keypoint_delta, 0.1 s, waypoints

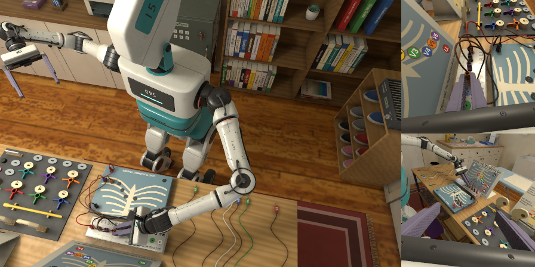R -629 792 711, 50 44 -75, -83 0 -56, 128. L -305 1068 219, -76 65 1, 1 0 100, 11. Base. Camera 1145, 2 84 53, 100 -2 0

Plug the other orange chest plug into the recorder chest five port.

R500500499500500500500501500 L499511501504504487504504509 B500500500
